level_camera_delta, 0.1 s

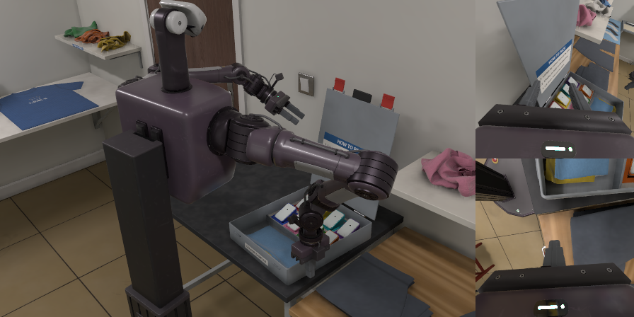R 152 1030 1164, 0 100 0, 81 0 58, 0. L 175 771 1711, 75 53 -39, -42 -7 -90, 56. Base. Camera 1137, -3 48 88, 100 6 0

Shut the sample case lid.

R500500500500500500501 L520474525492494491500 B500500500
